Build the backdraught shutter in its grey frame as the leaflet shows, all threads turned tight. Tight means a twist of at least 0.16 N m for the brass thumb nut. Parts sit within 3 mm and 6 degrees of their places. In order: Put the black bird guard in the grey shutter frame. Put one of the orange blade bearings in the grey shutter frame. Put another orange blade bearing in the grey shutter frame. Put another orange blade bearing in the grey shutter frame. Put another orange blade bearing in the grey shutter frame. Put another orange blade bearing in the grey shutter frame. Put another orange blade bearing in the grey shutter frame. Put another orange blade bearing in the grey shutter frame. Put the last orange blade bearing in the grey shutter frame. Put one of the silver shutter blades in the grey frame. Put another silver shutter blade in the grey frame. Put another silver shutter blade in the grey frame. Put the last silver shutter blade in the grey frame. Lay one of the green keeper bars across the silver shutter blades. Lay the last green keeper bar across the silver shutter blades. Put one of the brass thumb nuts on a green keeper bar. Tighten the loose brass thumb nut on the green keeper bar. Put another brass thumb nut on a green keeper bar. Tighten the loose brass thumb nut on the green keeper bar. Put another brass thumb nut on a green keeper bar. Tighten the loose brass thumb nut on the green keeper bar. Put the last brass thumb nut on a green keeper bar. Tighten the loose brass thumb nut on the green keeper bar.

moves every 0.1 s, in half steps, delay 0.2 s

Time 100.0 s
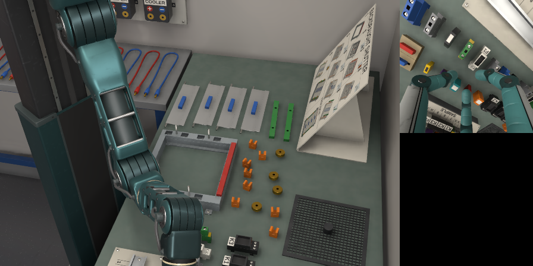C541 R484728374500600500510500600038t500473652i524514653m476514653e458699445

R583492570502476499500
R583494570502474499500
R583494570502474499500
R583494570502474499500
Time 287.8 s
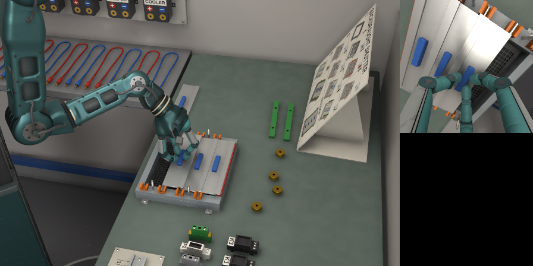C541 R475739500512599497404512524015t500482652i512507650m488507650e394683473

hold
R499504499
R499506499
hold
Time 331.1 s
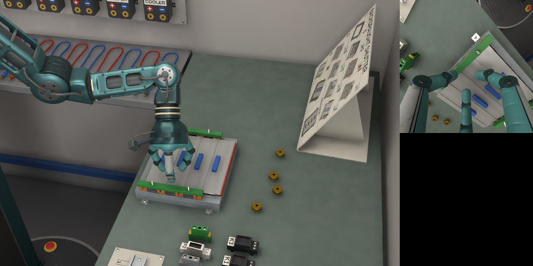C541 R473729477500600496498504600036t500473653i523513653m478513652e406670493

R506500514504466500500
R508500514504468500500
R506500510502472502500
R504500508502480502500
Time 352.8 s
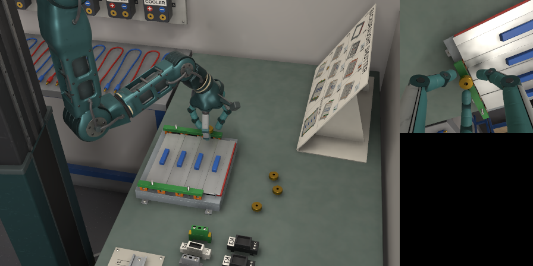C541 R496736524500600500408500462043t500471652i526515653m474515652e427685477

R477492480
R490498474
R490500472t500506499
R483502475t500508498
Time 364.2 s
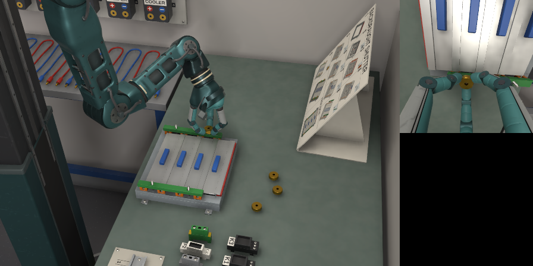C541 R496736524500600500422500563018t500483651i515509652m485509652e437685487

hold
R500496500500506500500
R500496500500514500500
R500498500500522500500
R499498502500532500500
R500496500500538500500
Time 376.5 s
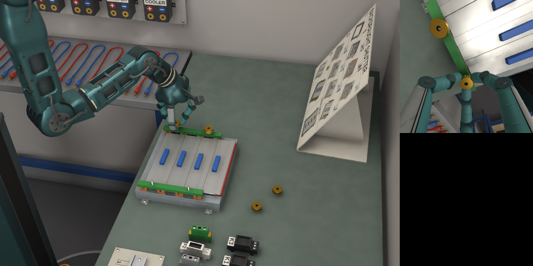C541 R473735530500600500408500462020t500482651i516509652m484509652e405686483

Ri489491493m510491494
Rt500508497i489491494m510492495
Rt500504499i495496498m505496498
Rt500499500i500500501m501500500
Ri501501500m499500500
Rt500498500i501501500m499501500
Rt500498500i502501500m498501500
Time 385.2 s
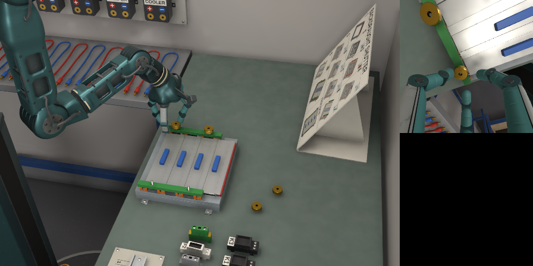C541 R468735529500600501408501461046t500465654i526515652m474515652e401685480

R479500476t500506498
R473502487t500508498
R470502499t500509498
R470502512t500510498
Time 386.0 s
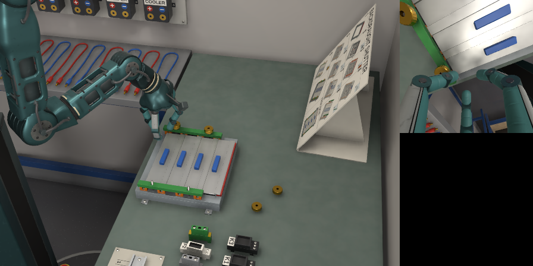C541 R462735525500600500407500462040t500475651i526515652m474515652e396685475

R515500518t500496501
R522500510t500496501
R524500498t500496501
R527500490t500494501
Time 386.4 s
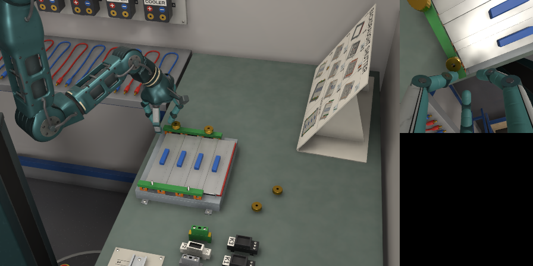C541 R463735531500600500408500461040t500475651i526515652m474515652e399685478

R525500477t500495501
R520502466t500496501
R507502460
R492500463t500503499
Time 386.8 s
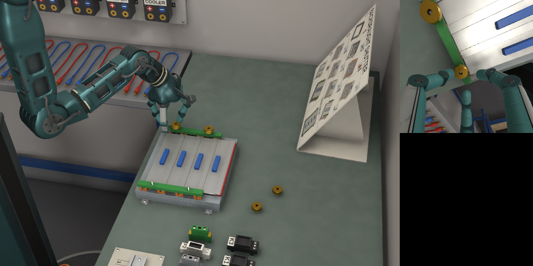C541 R468735530500600501408500461045t500466653i526515652m474515652e401685480

R481500473t500505499
R475502483t500507498
R470502496t500509498
R469500505t500511498
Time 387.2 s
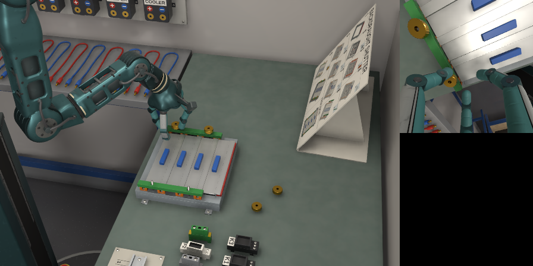C541 R467735523501600500408501462048t500463654i526515652m474515652e398685478

R469488505t500514497
R475478506t500518496
R512482530t500518495
R555494548t500503499
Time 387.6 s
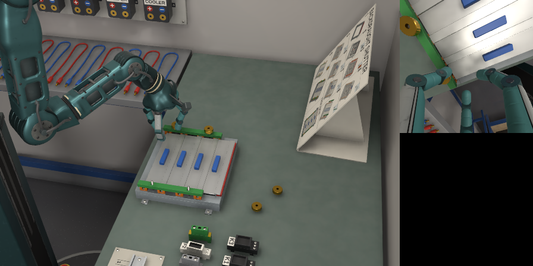C541 R464733522500600500407500463044t500468653i526515652m474515652e395685475

R554502534t500495501
Rt500493502
hold
hold
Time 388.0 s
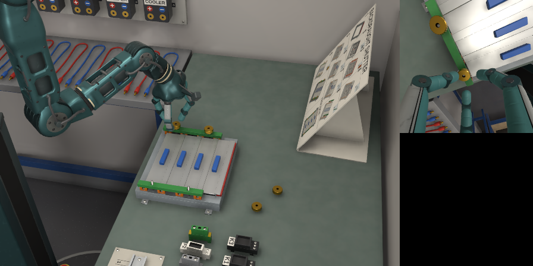C541 R471732529500600500408500462040t500474651i526515652m474515652e404686482

hold
hold
R500500504
R501502503
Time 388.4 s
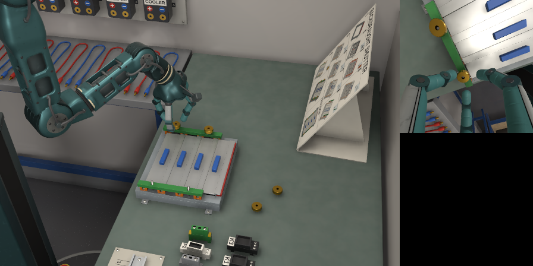C541 R471732529500600500408500462042t500471652i526515652m474515652e404686482

hold
R498500499
hold
hold
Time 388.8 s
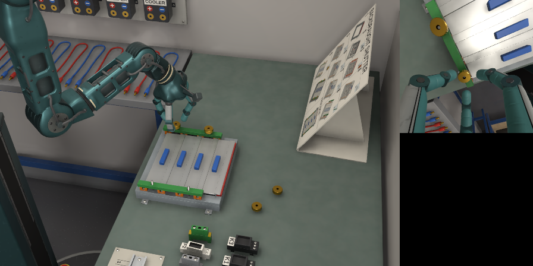C541 R471732529500600500408500462042t500471652i526515652m474515652e404686482

R505516503
R509532505
R505524503
hold
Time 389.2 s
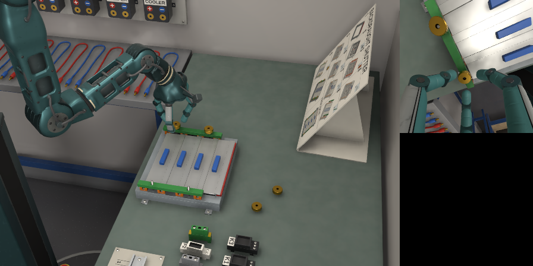C541 R472734530500600500408500462042t500471652i526515652m474515652e404686482

hold
hold
hold
R503500499
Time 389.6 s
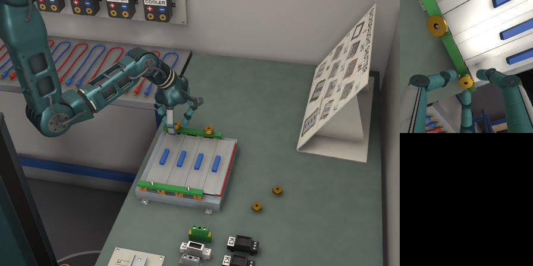C541 R472736530500600500408500462042t500471652i526515652m475515652e404686482

hold
R503500499
hold
Rm499500501
hold
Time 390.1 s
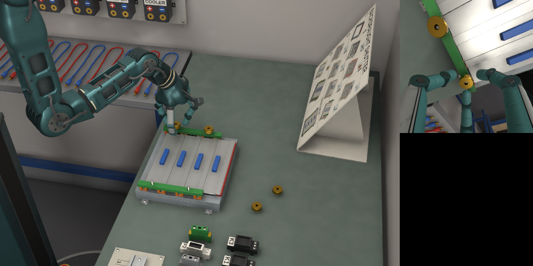C541 R472736530500600500408500462042t500471652i526515652m475515652e404686482

Rt500505500i495497500m504498500
Rt500510500i490494500m509495500
Rt500511500i490494500m510494500
Rt500511500i489494500m510494500
Rt500503499i494497498m505497498
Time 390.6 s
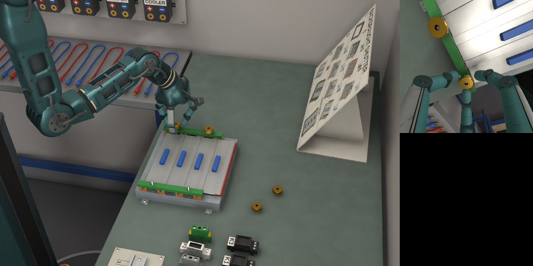C541 R472736530500600500408500462030t500477652i520512653m479512652e404686482

Rt500517490i477487484m521488486
Rt500530479i463478466m535480469
Rt500536473i458476457m540477460
R500498500t500535475i459476460m539478463
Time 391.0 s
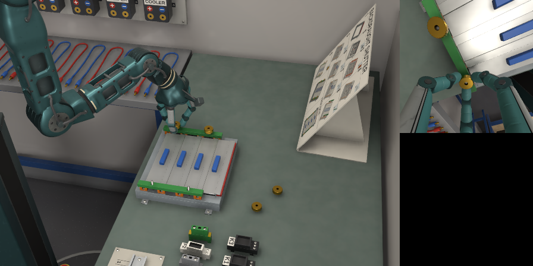C541 R472737530500600500408500462020t500481652i516509652m485509651e404686482

Ri460476460m538478464
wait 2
R501498498500504500500
R501496498500512500500
R500496500500520500500
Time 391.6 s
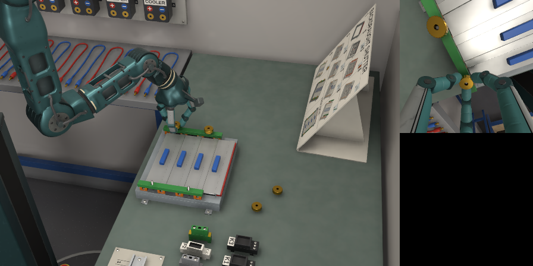C541 R472737530500600500408500462018t500482651i515509651m486508650e404686482

R500498500500530500500
R500496500500536500500
R498496499500538500500
R498496499500538500500
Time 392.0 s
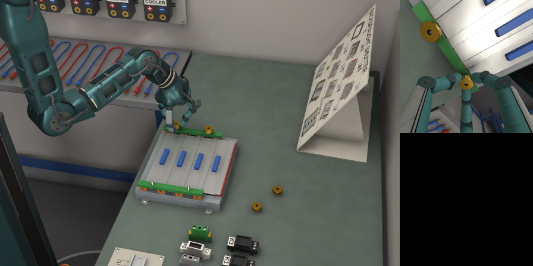C541 R472737530500600500403500476018t500483651i515509651m485508650e405686483

R500496500500538500500
R498496499500538500500
R498496499500540500500
R498496499500540500500i460476460
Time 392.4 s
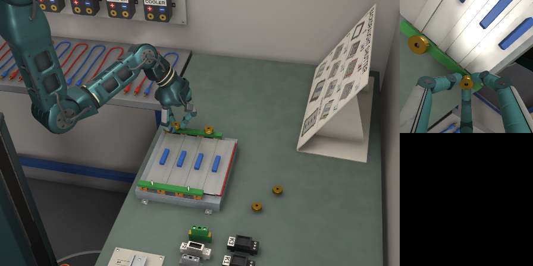C541 R473737530500600500400500504018t500483650i515509651m485508650e407686485

R498496499500540500500i461476460
R498496499500540500500i461476460
R498496499500542500500i460475460
R500496500500542500500i460475461m537478465
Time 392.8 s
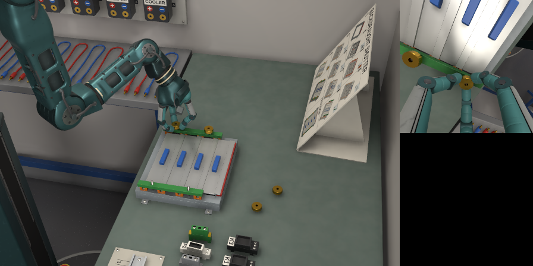C541 R473737530500600500405500532018t500483650i515509651m485509650e410685488

R500496496499542502500i460475461m535479467
R499496495499542502500i459474460m534480468
R497496494500540500500i459474459
R498496496500534500500i460474459m536479467
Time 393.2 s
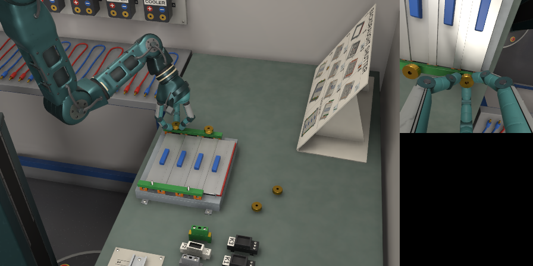C541 R473737530500600500418500557018t500482651i517510652m488507649e413685492

R498496499500526500500i461475460m537478466
R500496500500518500500i461475461
Ri461475461
Ri461475460m537478466
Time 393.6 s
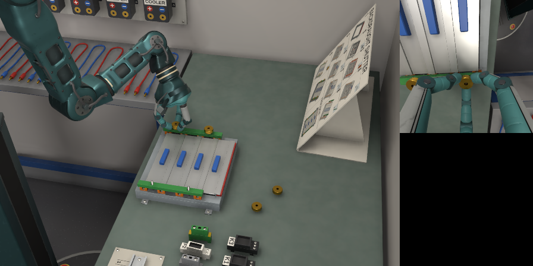C541 R472736530500600500433500574018t500482650i515509651m485508650e416684494

Ri461474460m537478466
Ri461474460m537478466
Ri461474460m537478466
Ri461474460m537478466
R498494499i461474460m537478466
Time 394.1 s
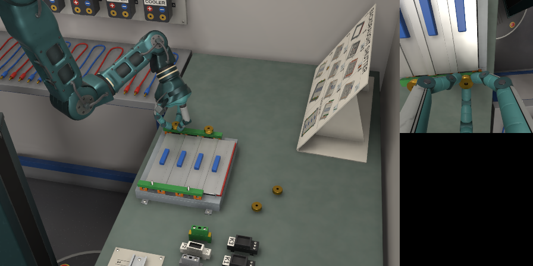C541 R472736530500600500435500576018t500482650i515509651m485508650e416684495

Ri461474460m537478466
Ri461474460m537478466
Ri461474460m537478466
R498494499500506500500i461474460m537478466
Ri461474460m537478466
R498494499500514500500i461474460m537478466
R498494499500520500500i461474460
R498494499500522500500i461474460m536478467
R498494496500520500500t501535476i461474460m536478468
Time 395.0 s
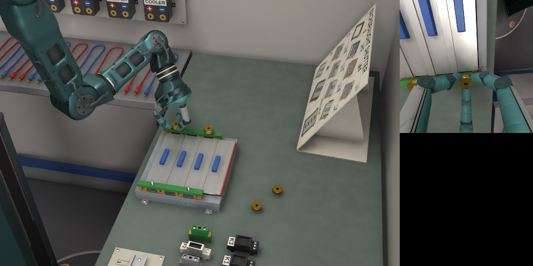C541 R472736530500600500437500578018t500482651i515509651m486508650e416684495

R499494495500514500500t501536475i462474460m534479468
Rt501536475i462473460m534479469
Rt501536475i461473460m534479469
Rt501536475i461473459m534479469
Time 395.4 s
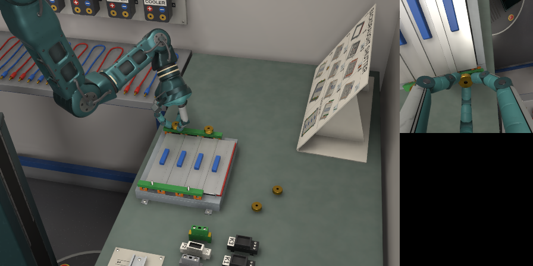C541 R473736530500600500445500584018t500481651i515509651m487507650e418683497

Rt501528483i468478472m527483479
Rt500510495i488491493m510494494
Rt500499500i500500501m500500501
Rt500499500i501500500m499501500
Rt500499500i501500500m499501500
Rt500498500i501501499m500500499
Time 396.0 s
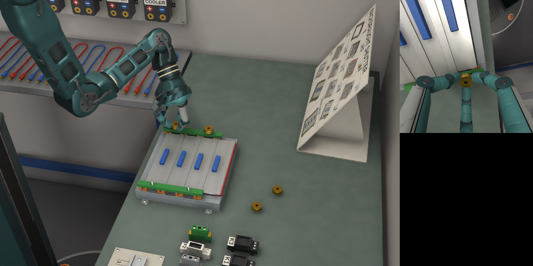C541 R473736530500600500446500584021t500479651i516510652m486508651e418683497

Rt500494500i506504500m495503499
Rt500492500i508504500m492505499
Rt500495501m490505500
R498500499t500497501m494503501
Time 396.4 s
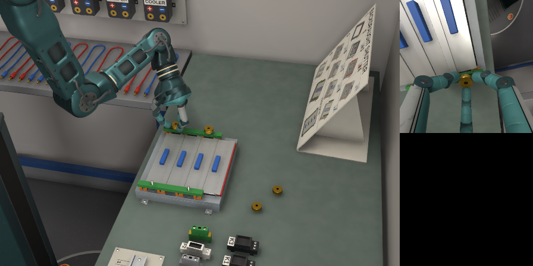C541 R472735530500600500447500585027t500476651i518511652m482510651e418683497

hold
Rm500500501
R500498500
R500482500500498500500
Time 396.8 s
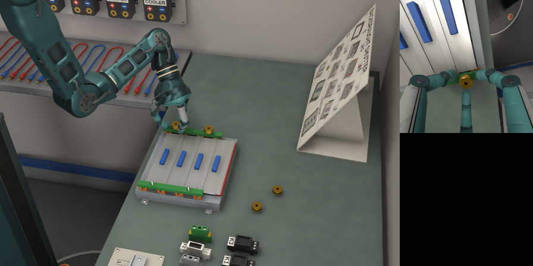C541 R472735529500600500447500585042t500471652i525514652m474515652e418683496

R504466498500494500500
R525466482500488500500
R547476463500482500500
R565488448500480500500
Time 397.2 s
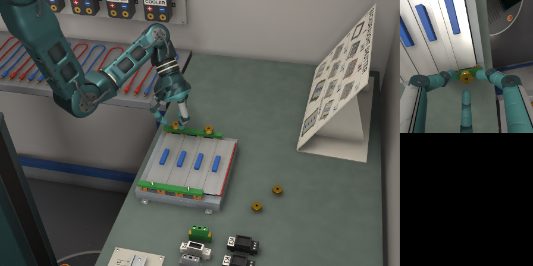C541 R473731529500600500444500583042t500471652i525514652m474515652e418683496

R578496439500482500500
R581500436500482500500
R581500436498480499500
R581500436498478499500
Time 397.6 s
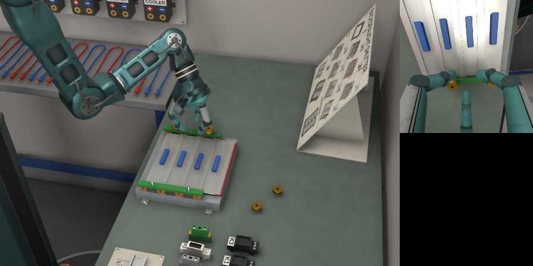C541 R488729517499600501433499575042t500471652i525514652m474515652e421683495

R581500436499478497500
R580500435501476498500
R580500435501474498500
R581500436499474497500
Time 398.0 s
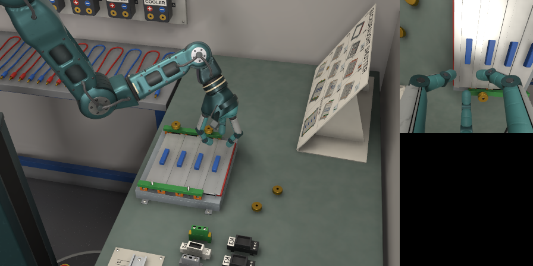C541 R506729503499600500422499563042t500471652i525514652m474515652e430681493

R580500438498472499500
R580498438498470499500
R580500438501468498500
R574510441501470498500
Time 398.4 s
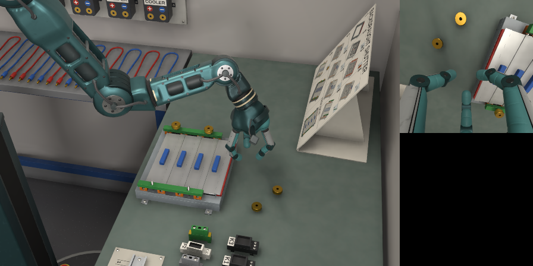C541 R523729489499600500411499545042t500471652i525514652m474515652e441677489

R565520448499474497500
R540530468499484497500
R516534489501492498500
R503524499
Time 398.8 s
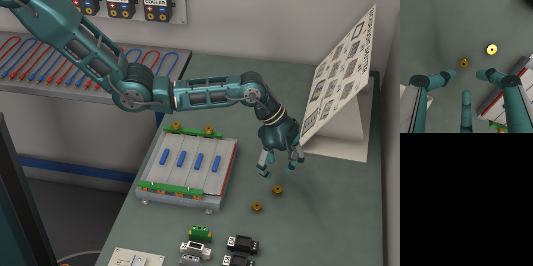C541 R539732477500600500403500526042t500471652i525514652m474515652e455669483

hold
hold
hold
hold
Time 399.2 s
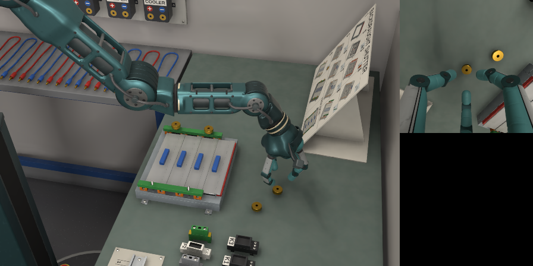C541 R540736476500600500403500524042t500471652i525514652m474515652e457667482

hold
R501502503
R501504503
hold
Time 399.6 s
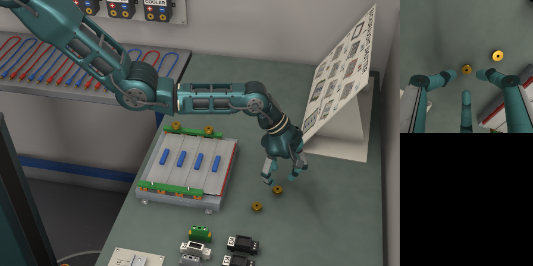C541 R540736476500600500403500524042t500471652i525514652m474515652e457668482

hold
hold
R499516497t500501500m501500500
R499534497t500510496i488493495m512493495
R499546497t500502500i499499500m501499500
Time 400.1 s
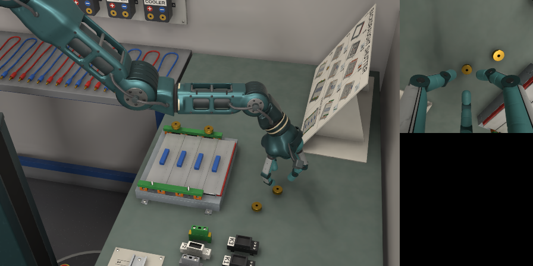C541 R540736477500600500403500524042t500471652i525514652m474515652e458667482

R499550497t500509497i490494496m511494496
R501542498t500518492i479488488m521488488
R500528500t500502500i497498500m503498500
R500514500498500499500t500492504i509505505m491505505
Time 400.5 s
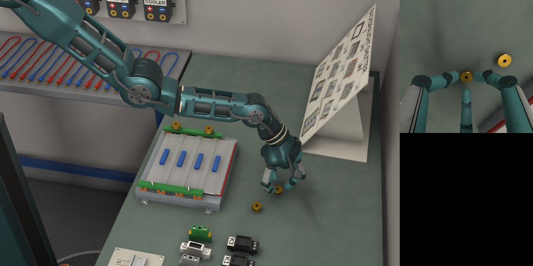C541 R540745476500600500403500524030t500476651i520511650m480512651e461665481

Rt500485506i512507506m487507506
Rt500484506i513508506m486508506
R502506501t500491503i505503502m495503502
Rt500497501i501500500m499500500
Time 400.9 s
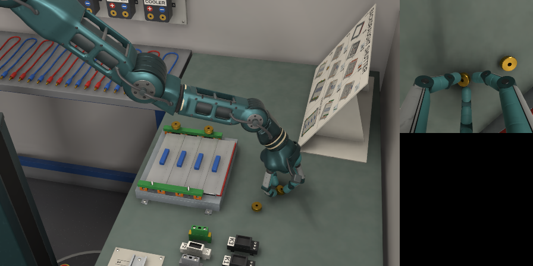C541 R539748476500600500403501524030t500476652i520511651m480512652e463663482

Rt500502499i499499499m501499499
Rt500503499
Rt500504499
hold
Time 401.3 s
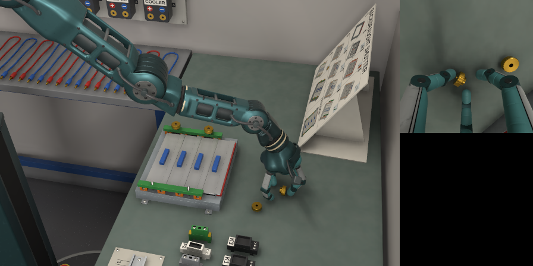C541 R540749476500600500403500524041t500469654i524514653m476514653e463663482

hold
R500478500t500499499i502501500m498501500
R500454500
R496432502t500498500
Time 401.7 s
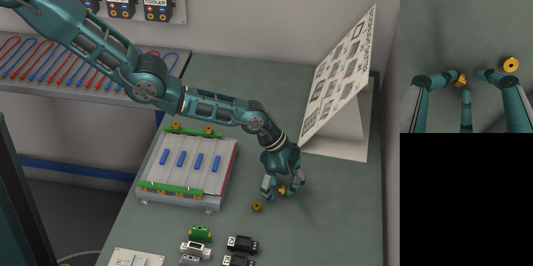C541 R540749476500600500403500524038t500473653i523513652m477514652e463663482

R491422507
R486440515
R484466519502502501500
R487488514
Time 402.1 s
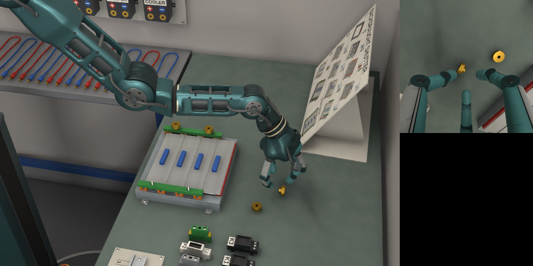C541 R539736477500600500403501524041t500471652i525514652m475515652e456668482

hold
hold
hold
hold
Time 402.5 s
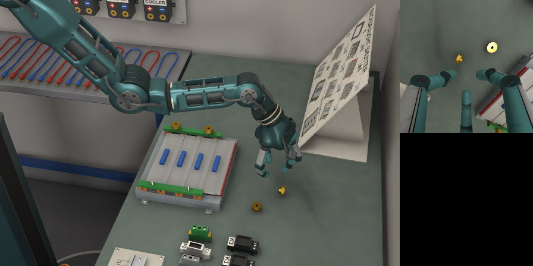C541 R536732480500600500403500525042t500471652i525515652m475515652e453671483

hold
B504500497
B515500491
B525500483
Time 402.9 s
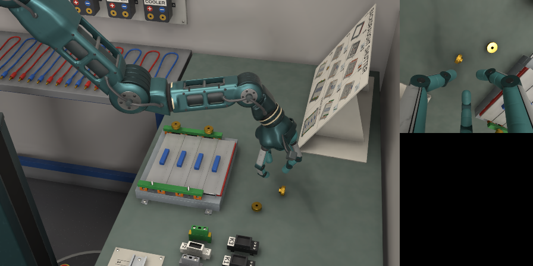C541 R536732479500600500403500525042t500471653i525515652m475515652e453670483

B527499478
B517499482
hold
hold
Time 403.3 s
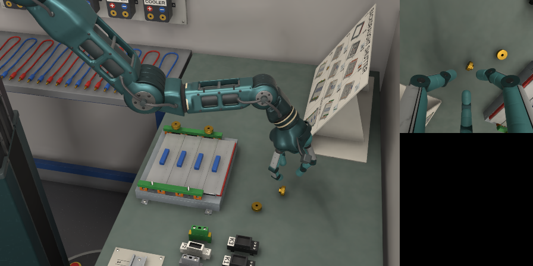C541 R546732475500600500404500528042t500471653i525515652m475515652e462671482

hold
hold
hold
hold
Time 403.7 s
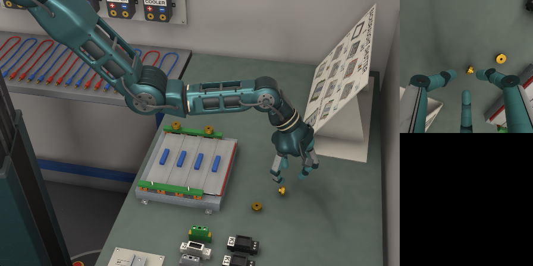C541 R545731474500600501404500529042t500471653i525515652m475515652e463670481

hold
hold
R494494499500500500500
R496498500 B500500500
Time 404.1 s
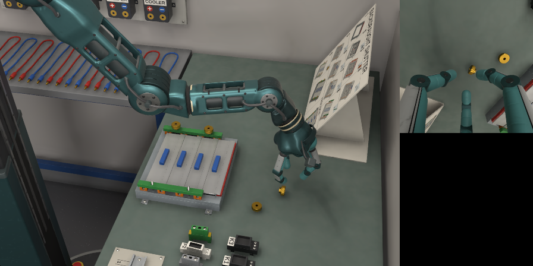C541 R547732474500600500404500529042t500471653i525515652m475515652e463670482

R499516502
R499538502500498500500
R498554499
R496562498
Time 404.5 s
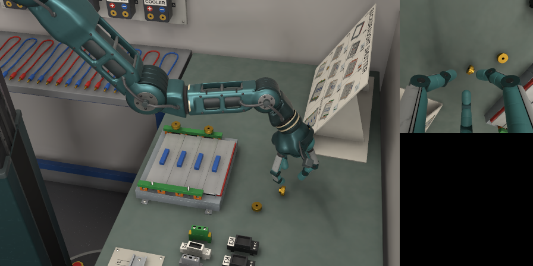C541 R546734474500600500404500529042t500471653i525515652m475515652e463670482

R496554498
R498540499
R500522500
R502510501
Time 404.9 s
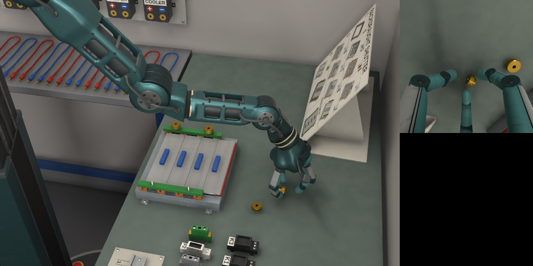C541 R545746474500600500404499528042t500471653i525515652m475515652e465669481

hold
hold
hold
hold
